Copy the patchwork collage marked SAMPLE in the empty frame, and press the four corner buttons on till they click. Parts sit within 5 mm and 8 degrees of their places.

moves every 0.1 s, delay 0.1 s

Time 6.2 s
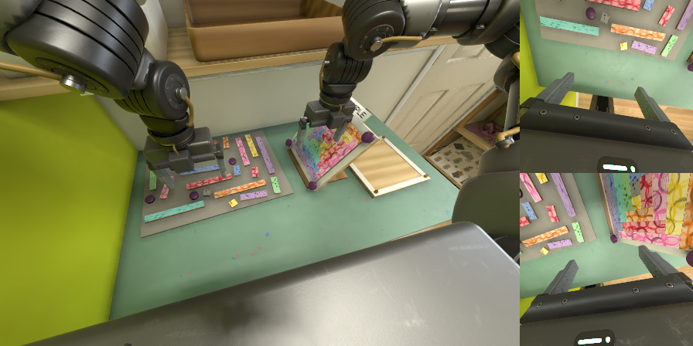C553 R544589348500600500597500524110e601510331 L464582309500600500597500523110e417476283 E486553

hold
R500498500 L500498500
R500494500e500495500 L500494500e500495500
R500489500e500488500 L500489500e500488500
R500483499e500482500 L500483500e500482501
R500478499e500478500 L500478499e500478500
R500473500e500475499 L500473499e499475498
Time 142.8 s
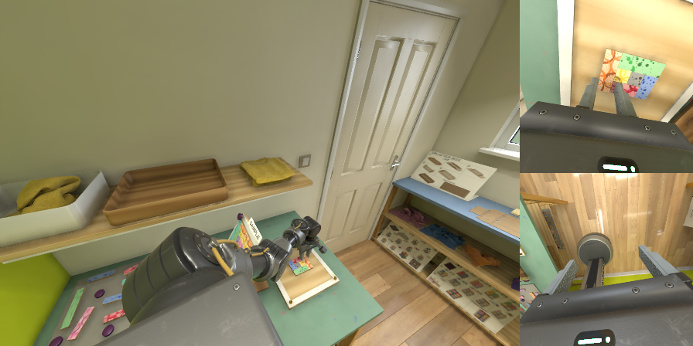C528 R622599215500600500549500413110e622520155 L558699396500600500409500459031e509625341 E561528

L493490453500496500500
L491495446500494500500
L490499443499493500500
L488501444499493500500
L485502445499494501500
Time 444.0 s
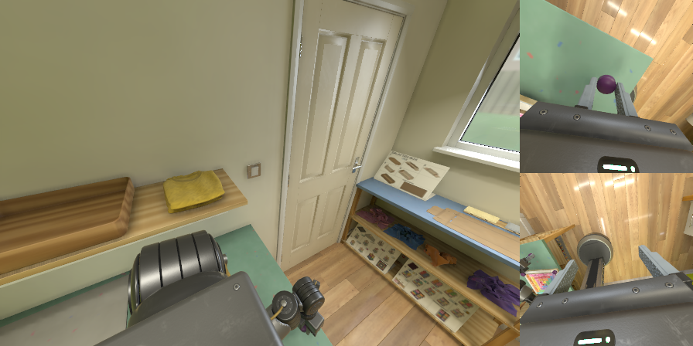C528 R623598216500600500549500413110e621521155 L540695324506600502564498423033e472651280 E561528

B554500493
B548500495
B543500495
B536500496
B529500497
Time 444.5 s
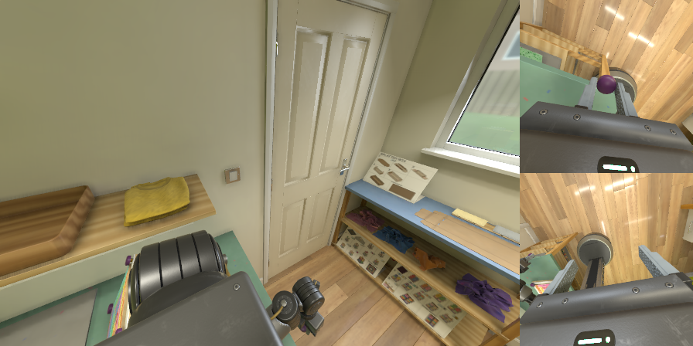C528 R623598216500600500549500413110e621521155 L540695324506600502564498423033e472651280 E561528

B522500498
L498499499 B515500498
B508500499
hold
hold
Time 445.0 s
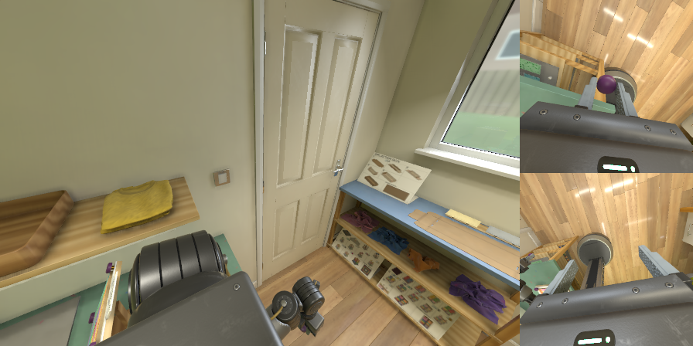C528 R623598216500600500549500413110e621521155 L540695323506600502564498423033e472651280 E561528

hold
hold
hold
hold
hold
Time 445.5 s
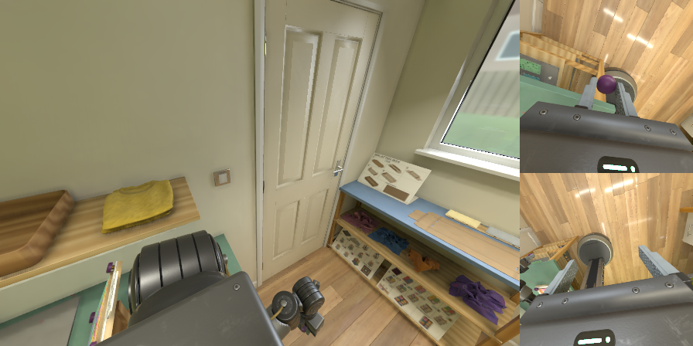C528 R623598216500600500549500413110e622521155 L540695324506600503563498423033e472651280 E561528

hold
L499500500
L495500504
L490500509501498499500
L481500517501492499500
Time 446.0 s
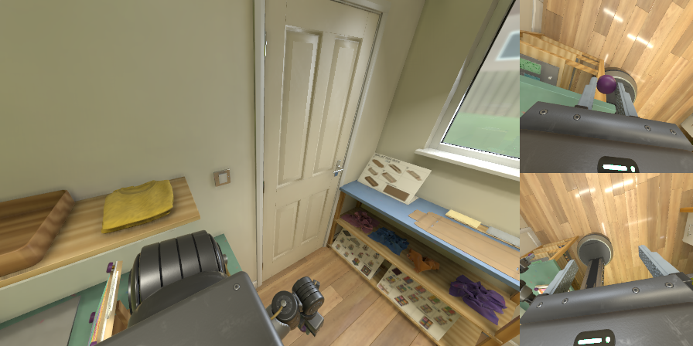C528 R623598216500600500549500413110e622521156 L539695324506600503563498423033e472651280 E561528

L472500524501485500500
L467499528500478500500
L466499528500474500500
L466500528500473500500
L466500528500472501500
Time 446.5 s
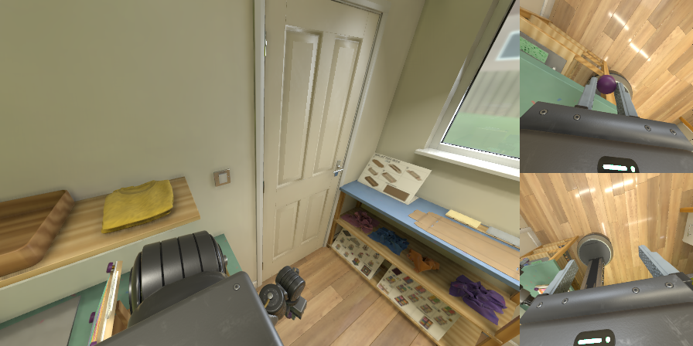C528 R623598216500600500549500413110e622521156 L527695335506600505582497443033e469651278 E561528

L465500526500472500500
L464500525500472500500
L463500523500472500500
L462499521500472500500
L461499519500472500500
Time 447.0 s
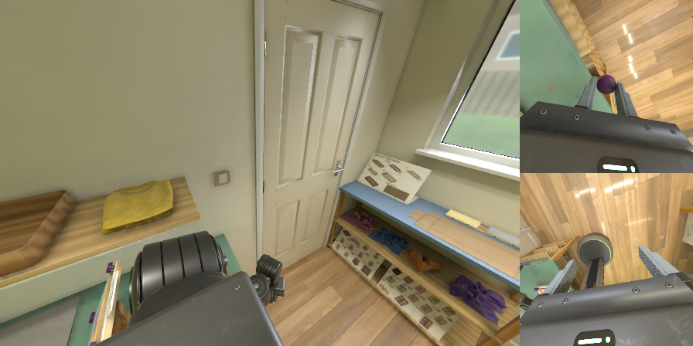C528 R623598216500600500549500413110e622521155 L511695347504600506599497483033e467651279 E561528

L461500517500473500500
L459500516501472500500
L458500514501472500500
L457500511501472500500
L458500509500473500500
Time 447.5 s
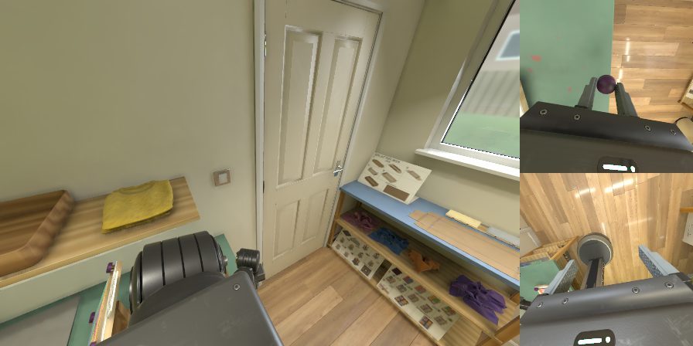C528 R623598216500600500549500413110e622521155 L489695357501600508593496535033e465651279 E561528

L457500508500472500500
L458500507500472501500
L457500505499472501500
L456500502497473501500
L456500500496472500500
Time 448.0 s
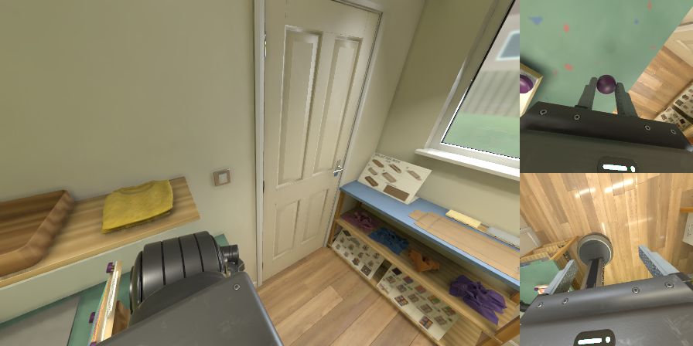C528 R623598216500600500549500413110e622521155 L468695361497600508566496575033e462650281 E561528

L457499499496472501500
L457499497496472500500
L457500495496473500500
L458500493497473501500
L458500491499473503500
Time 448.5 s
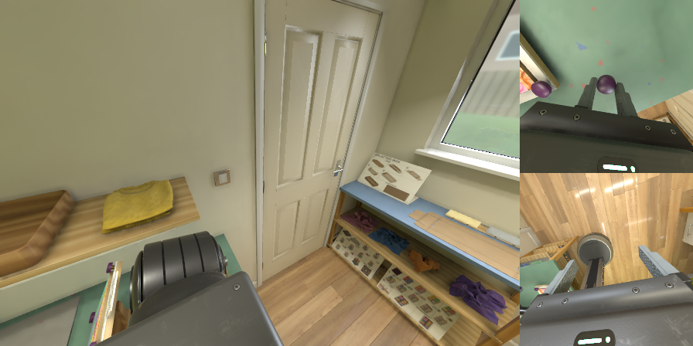C528 R623598216500600500549500413110e622521155 L446695360496600499524502597033e457650286 E561528

L458500489500472503500
L458499487501472503500
L459499485501472503500
L459500484501473503500
L458500483501474503500
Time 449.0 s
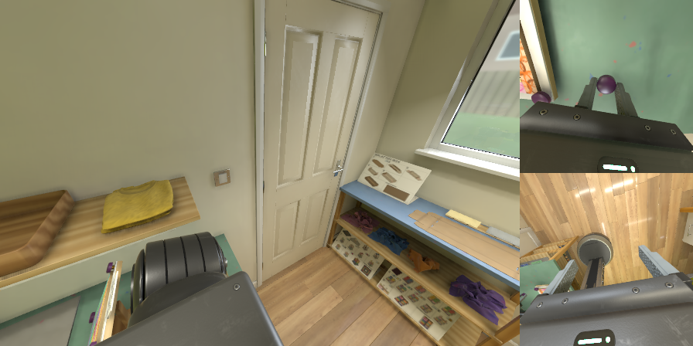C528 R623598216500600500549500413110e622521155 L426694354493600496476502597033e450649285 E561528

L459500483501476502500
L462501484501483501500
L468503487501491501500
L479505491500497501500
L487505495
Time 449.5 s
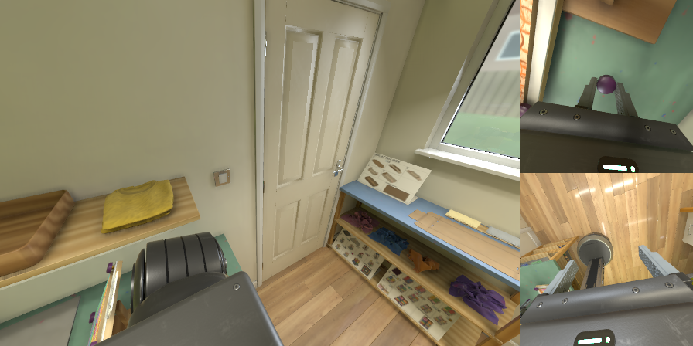C528 R623598216500600500549500413110e622521156 L407695346493600496445499584033e448648286 E561528

L494504497
hold
L500500500
hold
hold
hold
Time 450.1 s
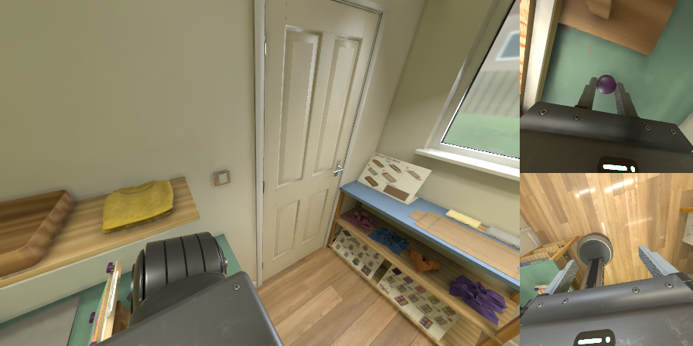C528 R623598216500600500549500413110e622521156 L403696345492600496444499583033e448648286 E561528

hold
L503500506
L506501512
L511501522500501500500
L515502530500502499500
L519502536501503497500
L520502539502503496500
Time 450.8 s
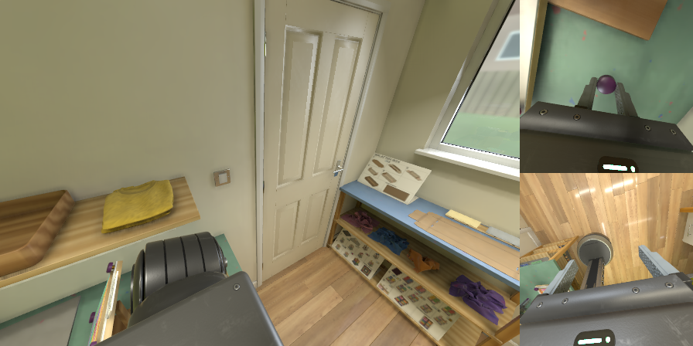C528 R623598216500600500549500413110e622521156 L407697353492600495446500584033e447648292 E561528

L521502540503503495500
L521503538504503495500
L518505533503503496500
L514509527
L509515518
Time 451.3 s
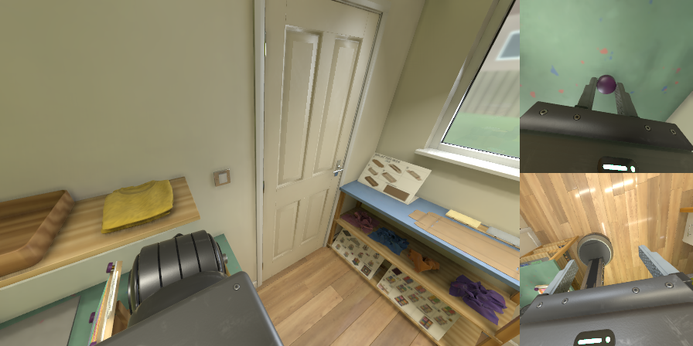C528 R623598216500600500549500413110e622521155 L417699371500600500450500587033e454647307 E561528

L506520510500501500500
L502517504
L500512501
L500507499
L500504499
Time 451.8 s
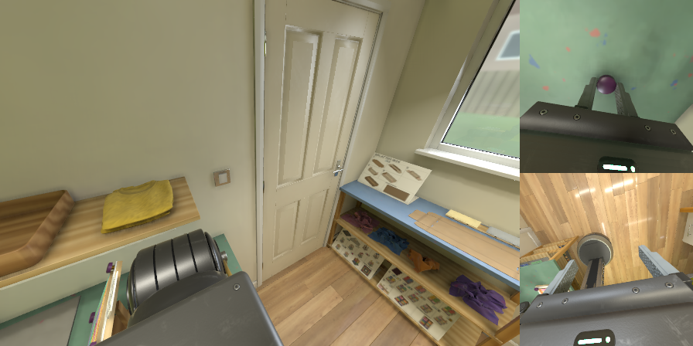C528 R623598216500600500549500413110e622521155 L419706376500600500451500587033e459646314 E561528

hold
L499501500500500500513
hold
L500500500
hold
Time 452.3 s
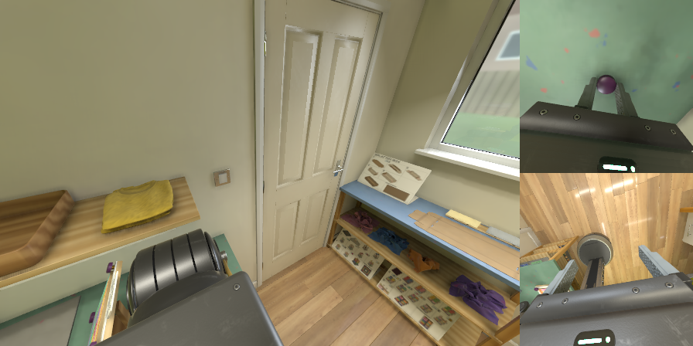C528 R623598216500600500549500413110e622521156 L419707376500600500451500587034e460646314 E561528

hold
hold
L500493500
L500485500
L500472500
L503463498
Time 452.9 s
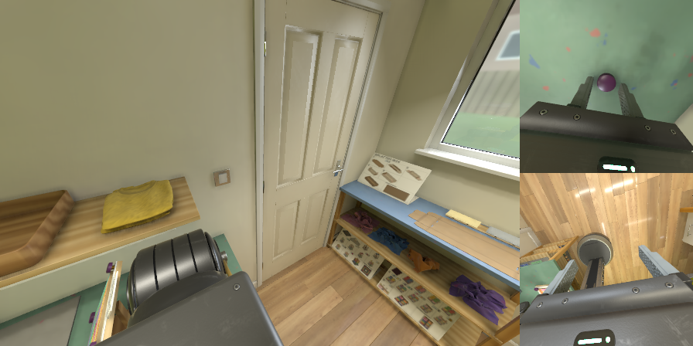C528 R623598216500600500549500413110e622521155 L419705376500600500451500587046e458646313 E561528

L512462495500501500500
L523470491
L537483486
L546493482500501499500
L552499480500502499500
